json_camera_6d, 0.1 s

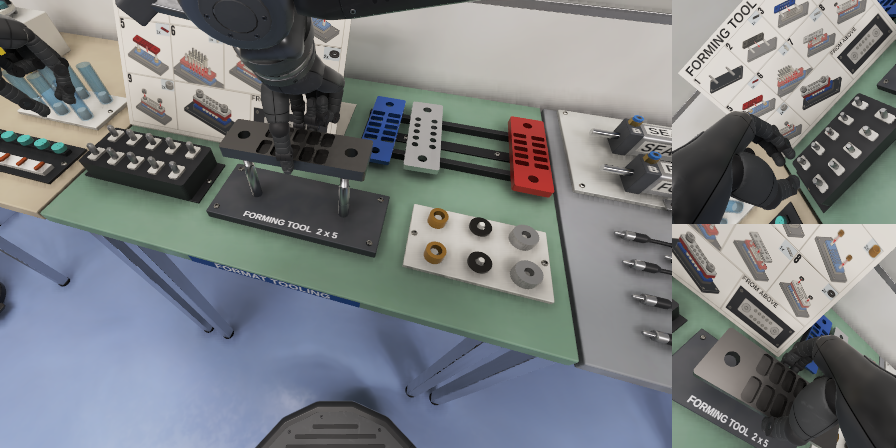R -51 -100 402, -2 69 72, 24 -70 67, 54, tips 15 11 125, 24 80 125, 6 81 125, -10 43 56, -22 42 51. L -399 -174 432, 4 53 85, -52 74 -43, 18, tips 15 -31 124, 24 -64 126, 6 -63 125, -10 -40 66, -21 -39 60. Camera 396, 0 -58 -82
{"right": {"position": [-0.051, -0.100, 0.402], "rotation": [-0.971, -0.184, 0.154, 0.240, -0.698, 0.674], "gripper": 0.054, "thumb": [0.015, 0.011, 0.125], "index": [0.024, 0.080, 0.125], "middle": [0.006, 0.081, 0.125], "ring": [-0.010, 0.043, 0.056], "little": [-0.022, 0.042, 0.051]}, "left": {"position": [-0.399, -0.174, 0.432], "rotation": [0.854, 0.426, -0.299, -0.519, 0.736, -0.434], "gripper": 0.018, "thumb": [0.015, -0.031, 0.124], "index": [0.024, -0.064, 0.126], "middle": [0.006, -0.063, 0.125], "ring": [-0.010, -0.040, 0.066], "little": [-0.021, -0.039, 0.060]}}

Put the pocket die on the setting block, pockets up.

{"right": {"position": [-0.060, -0.095, 0.403], "rotation": [-0.961, -0.214, 0.177, 0.277, -0.690, 0.669], "gripper": 0.039, "thumb": [0.016, 0.043, 0.119], "index": [0.023, 0.064, 0.123], "middle": [0.006, 0.065, 0.121], "ring": [-0.010, 0.043, 0.056], "little": [-0.021, 0.041, 0.051]}, "left": {"position": [-0.399, -0.174, 0.432], "rotation": [0.854, 0.426, -0.298, -0.519, 0.736, -0.434], "gripper": 0.018, "thumb": [0.015, -0.030, 0.124], "index": [0.024, -0.064, 0.126], "middle": [0.006, -0.063, 0.125], "ring": [-0.010, -0.040, 0.067], "little": [-0.021, -0.039, 0.060]}}
